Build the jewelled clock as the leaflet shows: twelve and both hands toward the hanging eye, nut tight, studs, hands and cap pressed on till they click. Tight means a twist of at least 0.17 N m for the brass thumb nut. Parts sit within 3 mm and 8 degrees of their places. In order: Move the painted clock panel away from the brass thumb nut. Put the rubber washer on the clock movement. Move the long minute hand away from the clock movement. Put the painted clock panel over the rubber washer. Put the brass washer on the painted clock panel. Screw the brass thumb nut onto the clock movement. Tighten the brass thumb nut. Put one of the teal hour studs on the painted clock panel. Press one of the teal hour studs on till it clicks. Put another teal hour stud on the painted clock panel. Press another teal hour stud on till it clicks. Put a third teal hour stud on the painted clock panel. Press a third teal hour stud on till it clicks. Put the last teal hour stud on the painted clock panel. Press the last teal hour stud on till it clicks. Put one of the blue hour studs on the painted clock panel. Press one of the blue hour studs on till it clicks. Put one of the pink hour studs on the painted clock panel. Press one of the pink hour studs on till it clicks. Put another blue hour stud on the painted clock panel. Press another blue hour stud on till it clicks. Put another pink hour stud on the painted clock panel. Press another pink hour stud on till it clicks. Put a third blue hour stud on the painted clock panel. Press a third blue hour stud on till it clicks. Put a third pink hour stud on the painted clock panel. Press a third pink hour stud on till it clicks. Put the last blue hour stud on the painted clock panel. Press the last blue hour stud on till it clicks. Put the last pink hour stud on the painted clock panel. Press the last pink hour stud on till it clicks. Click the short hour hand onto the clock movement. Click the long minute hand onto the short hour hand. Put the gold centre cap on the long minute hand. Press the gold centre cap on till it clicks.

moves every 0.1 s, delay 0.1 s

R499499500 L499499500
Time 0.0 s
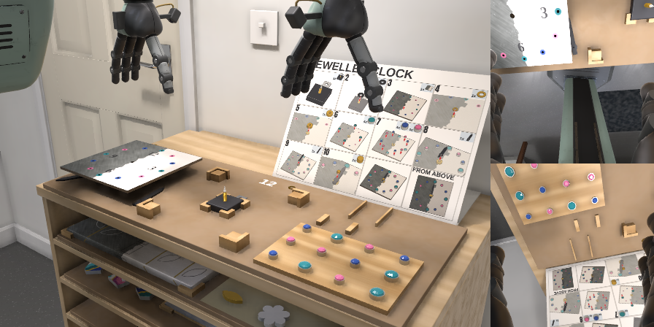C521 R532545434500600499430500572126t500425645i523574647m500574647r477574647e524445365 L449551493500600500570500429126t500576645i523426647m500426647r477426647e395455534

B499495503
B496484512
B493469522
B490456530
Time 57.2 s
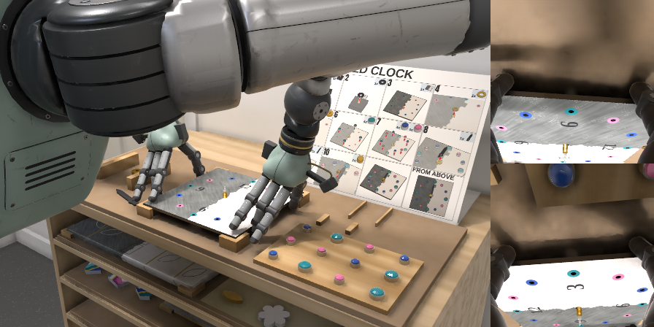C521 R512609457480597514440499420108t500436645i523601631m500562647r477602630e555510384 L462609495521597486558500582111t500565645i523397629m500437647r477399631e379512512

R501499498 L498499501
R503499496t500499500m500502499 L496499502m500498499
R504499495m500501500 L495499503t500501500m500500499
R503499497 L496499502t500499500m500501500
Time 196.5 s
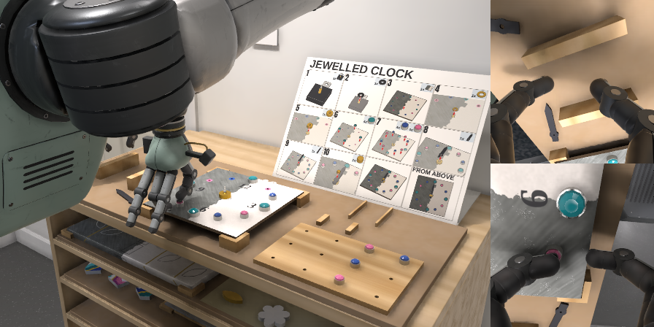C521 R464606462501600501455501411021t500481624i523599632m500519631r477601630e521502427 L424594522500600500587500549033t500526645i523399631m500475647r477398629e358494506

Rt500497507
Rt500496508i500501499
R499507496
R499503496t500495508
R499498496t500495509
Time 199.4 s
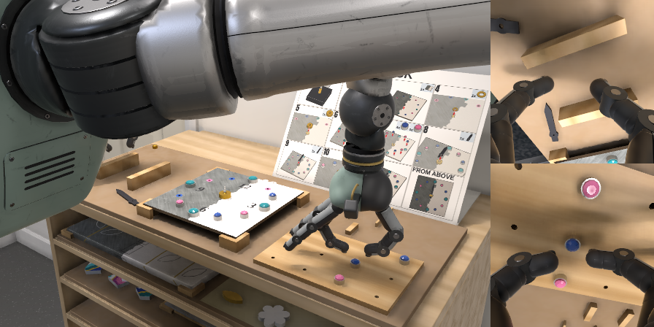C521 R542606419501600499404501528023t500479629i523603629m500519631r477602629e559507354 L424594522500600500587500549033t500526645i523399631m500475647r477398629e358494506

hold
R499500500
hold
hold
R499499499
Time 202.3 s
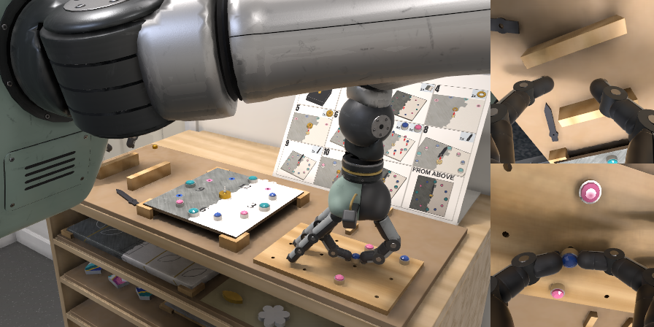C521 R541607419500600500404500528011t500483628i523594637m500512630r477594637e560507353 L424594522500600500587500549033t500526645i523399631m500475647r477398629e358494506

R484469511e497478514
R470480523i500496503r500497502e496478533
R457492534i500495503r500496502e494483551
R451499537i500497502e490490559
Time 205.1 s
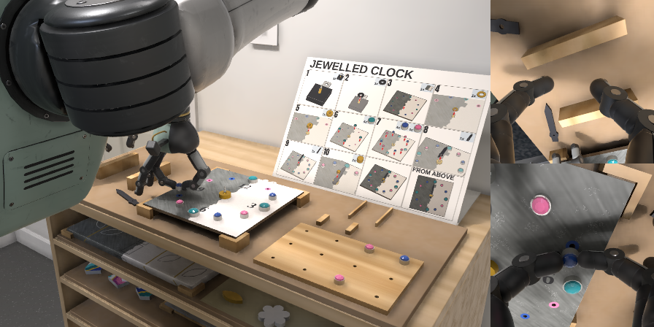C521 R464604478499600500404499528011t500483628i523578645m500512630r477578645e514504431 L424594522500600500587500549033t500526645i523399631m500475647r477398629e358494506

hold
R500503498
R499507499499499499500
R499508499
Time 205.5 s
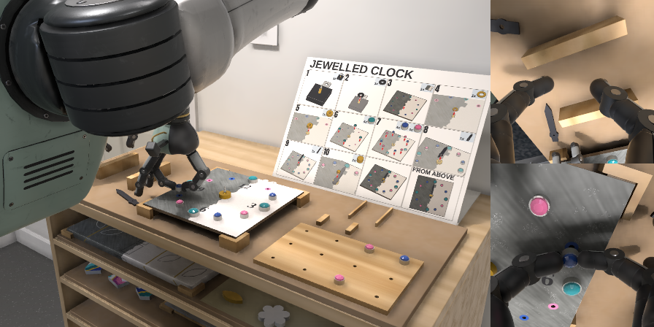C521 R464606478500600499404500528011t500483628i523578645m500512630r477578645e513505432 L424594522500600500587500549033t500526645i523399631m500475647r477398629e358494506

R499506499
hold
hold
hold
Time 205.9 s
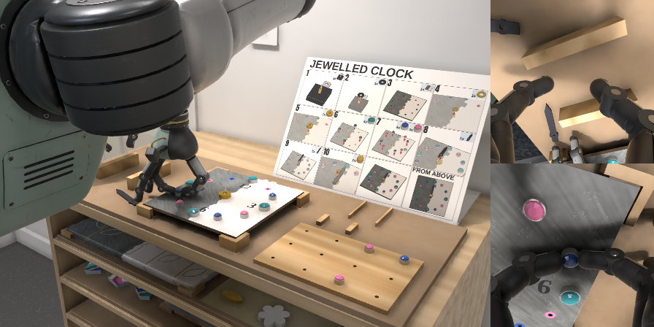C521 R464608478500600499404501527011t500483628i523578645m500512630r477578645e513506432 L424594522500600500587500549033t500526645i523399631m500475647r477398629e358494506

Rt500502499m500496498
R500499499501501500500t500500499m500499500
Rt500499500m500501500
R500499498500500500500
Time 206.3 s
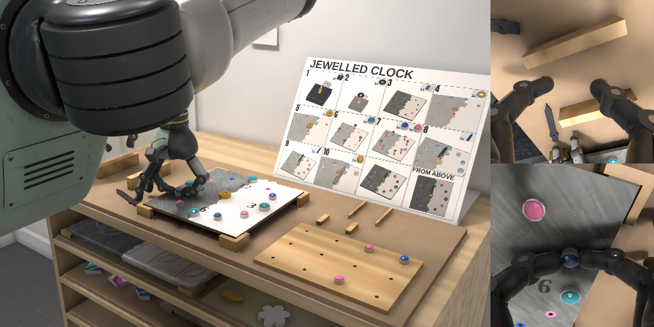C521 R463608478500600499404500528013t500482628i523578645m500513631r477578645e513506432 L424594522500600500587500549033t500526645i523399631m500475647r477398629e358494506

Rt500499500m500501500
R500498499t500498500m500501500
R499491499t500495500m500504499
R498485499500499500500
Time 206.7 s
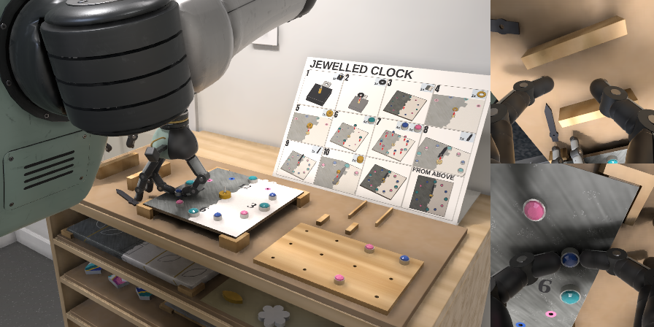C521 R463606478500600499404501528017t500480628i523578645m500515630r477578645e513505432 L424594522500600500587500549033t500526645i523399631m500475647r477398629e358494506

R492489501t500498500i500509495m500504500r500509495
R487497502i500514492m500503501r500514492
R490505502t500501501i500516491r500514492
R496509500i500515490r500512492
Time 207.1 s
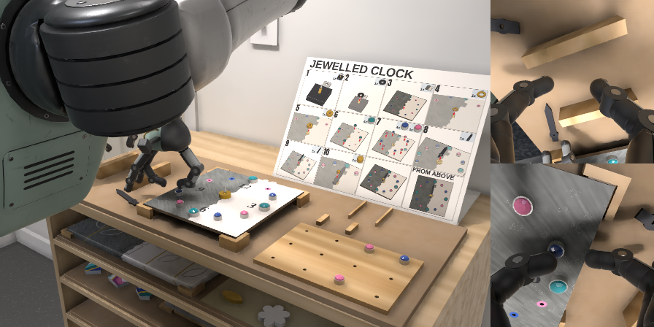C521 R459605479500600499404501527023t500478628i523591638m500519630r477590638e510505433 L424594522500600500587500549033t500526645i523399631m500475647r477398629e358494506

R500511499i500511492r500509494
R500513498r500507495
Rr500506496
R498510499
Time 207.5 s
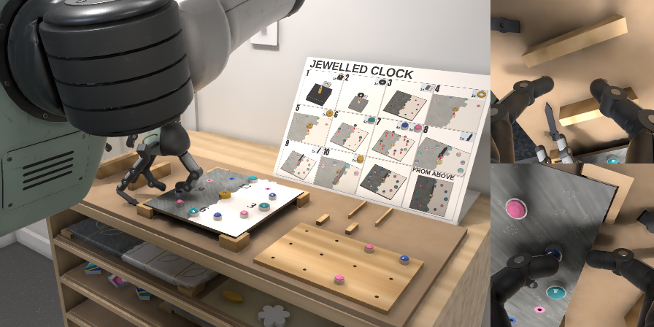C521 R460606479502600499404502528021t500480625i523601631m500519631r477600632e509506434 L424594522500600500587500549033t500526645i523399631m500475647r477398629e358494506

Rt500498505
Rt500498507
R498508499
R498503499t500497508e502500499
R498498499t500497509e501497499
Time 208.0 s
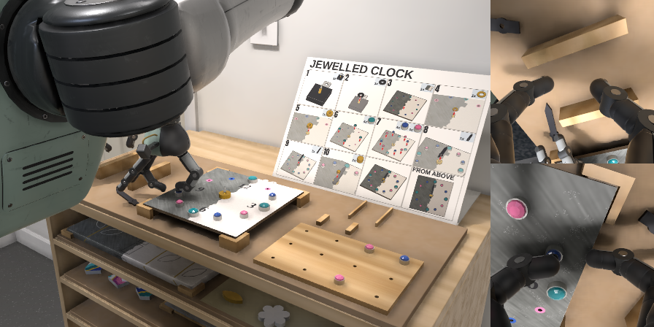C521 R460606479502600499404502527021t500480625i523601630m500519631r477602630e508505434 L424594522500600500587500549033t500526645i523399631m500475647r477398629e358494506

R498493499t500496508
R501490497t500497506
R513490491
R525491484t500501498
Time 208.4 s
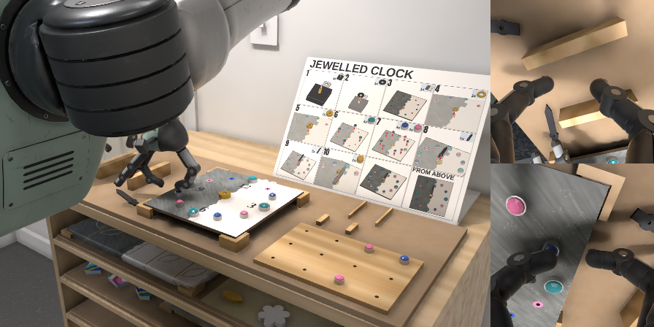C521 R460603479501600499404501527025t500477634i523601630m500519631r477602630e511502432 L424594523500600500587500549033t500526645i523399631m500475647r477398629e358494506

R538495477t500502496i500501499r500501499
R548498472t500502496e540495472
R552500470t500501497e542494466
R554499469e541495462
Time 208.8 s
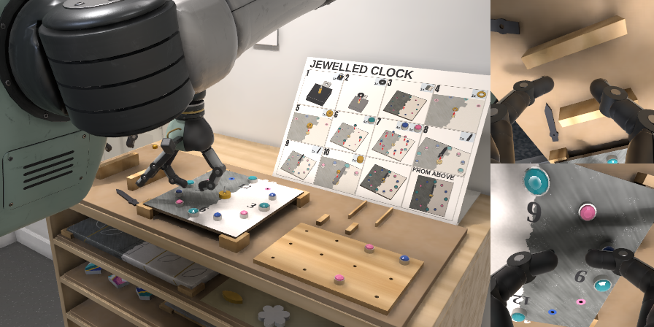C521 R478602469500600499404501527023t500479630i523602630m500519631r477602629e529500420 L424594522500600500587500549033t500526645i523399631m500475647r477398629e358494506

R555499468e539497459
R554499468e535497457
R554500468e531499456
R554500468e527499455
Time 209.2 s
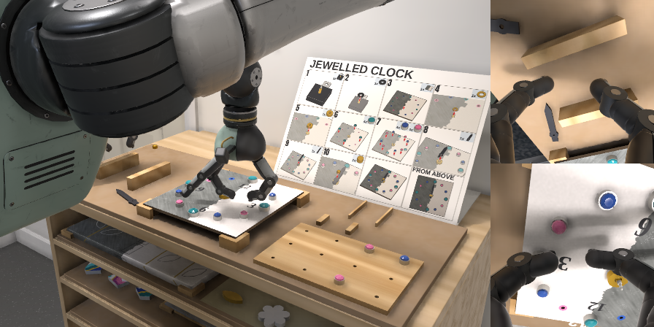C521 R502601456500600499404500527022t500479629i523602629m500519631r477603629e545499401 L424594522500600500587500549033t500526645i523399631m500475647r477398629e358494506

R556500467e524499453
R555499468e520500453
R553499469e516502455
R553499469e513503456
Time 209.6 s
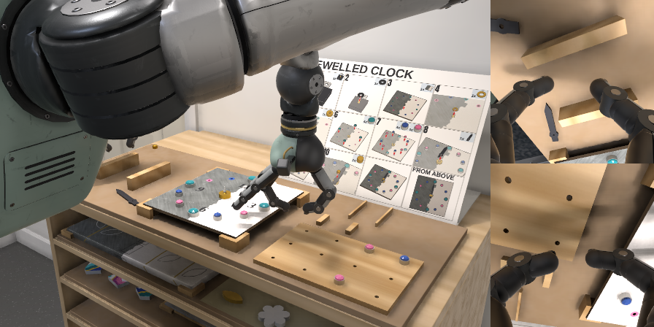C521 R526601443500600499404500527022t500479629i523602629m500519631r477603629e555499379 L424594522500600500587500549033t500526645i523399631m500475647r477398629e358494506

R550500470e509503462
R545501474e506503469
R530508482
R515514490
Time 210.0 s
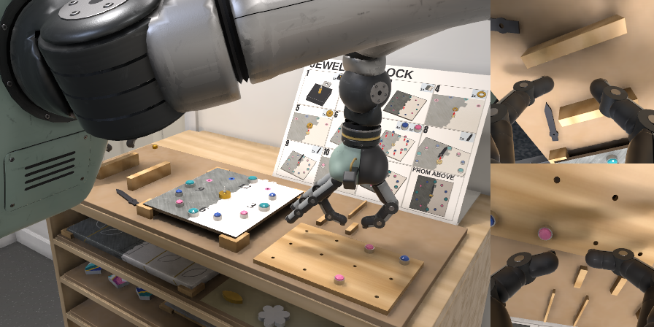C521 R547602431500600499404500527022t500479629i523602629m500519631r477603629e558500364 L424594522500600500587500549033t500526645i523399631m500475647r477398629e358494506

R506511496
hold
hold
hold
